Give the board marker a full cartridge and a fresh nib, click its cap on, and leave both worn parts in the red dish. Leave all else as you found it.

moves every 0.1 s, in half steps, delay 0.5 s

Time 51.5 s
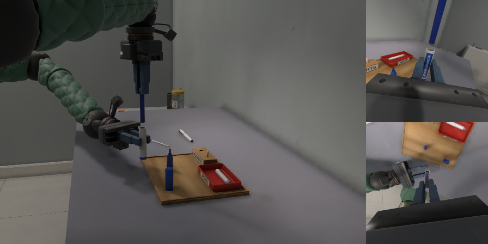C514 R473542482501600499570498429011e438497361 L475572480571500429429500429018e356538611

hold
hold
hold
hold
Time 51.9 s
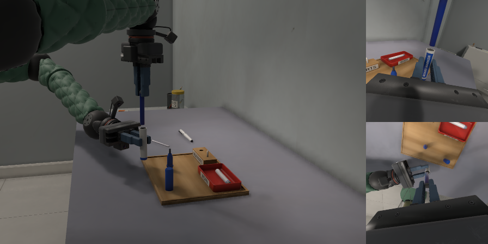C514 R473543482500600498570499429011e439497361 L475573480571500429429500429018e356538611

R498498496
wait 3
R498504496501500497500
R500508494
R500510494501500497500
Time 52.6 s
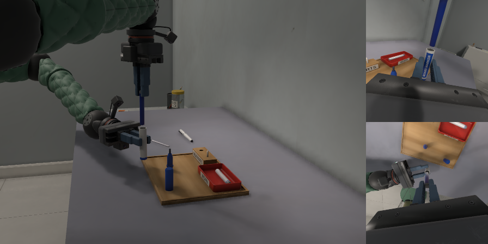C514 R473543482500600498570499429011e439497361 L475573480571500429429500429018e356538611

R499514498
R499538498
R498560496
R498572496
R498570496
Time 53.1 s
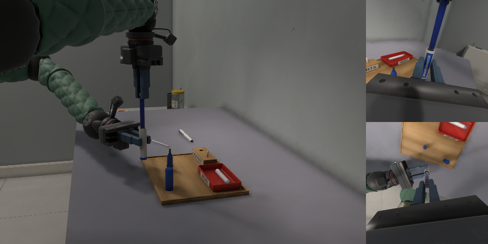C514 R473545481501600498570498429011e439498360 L475573480571500429429500429018e356538611

R498552496
R498528496
R499512498
R499504498
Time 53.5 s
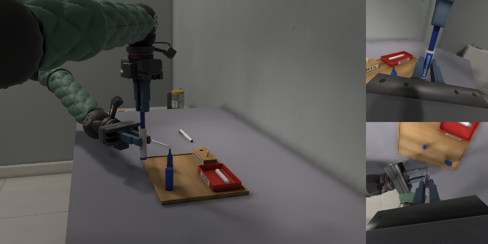C514 R474555481502600499571498429011e440502360 L475573480571500429429500429018e356538611

R499498498
R498494496
hold
hold
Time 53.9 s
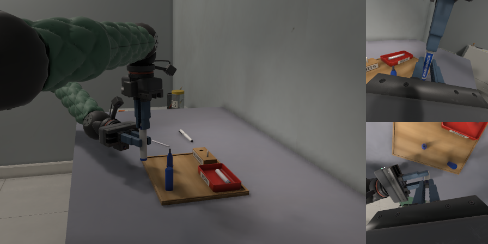C514 R474564481501600499570498429011e441508359 L475573480571501429429500429018e356538610

R499498498
hold
hold
R498498496500500500521
